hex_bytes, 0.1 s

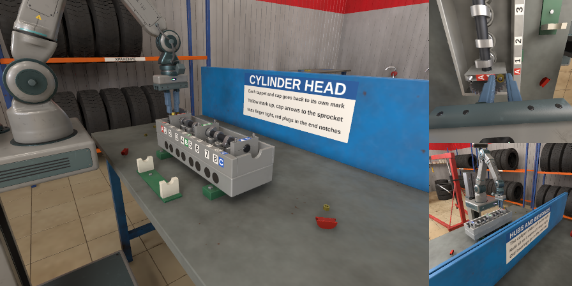R -152 184 864, 1 100 1, -79 1 -61, 19. Base. Camera 1156, 0 34 94, 100 1 0

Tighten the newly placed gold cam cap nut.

8048008017EC811550D3C800800800
